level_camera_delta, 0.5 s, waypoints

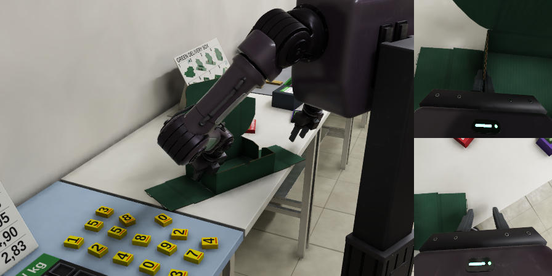R 338 736 1653, -25 91 33, 80 0 61, 44. L -29 757 1379, -32 85 43, 80 0 60, 2. Base. Camera 783, 0 41 91, 100 0 0

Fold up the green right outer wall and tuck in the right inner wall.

R500524491500500500500 L500505499502500496498 B500500500
